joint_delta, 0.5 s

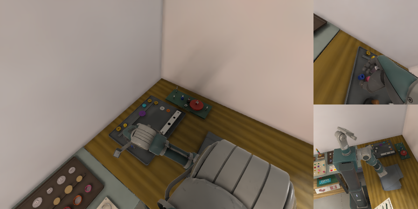R joints -11 26 -8 125 6 -75 29, 419 -205 39, 0 -1 -100, 99 -13 0, 29, tips 15 25 125, 24 69 126, 6 69 125, -10 40 66, -21 39 60. Torso joints 763. Base. Head -46 48. Camera 106 -60 683, 47 -48 -74, -72 -70 0

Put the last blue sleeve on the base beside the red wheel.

R489496499480494534501498t500503500i500497500m500498500r500500500l500500500 B500500500
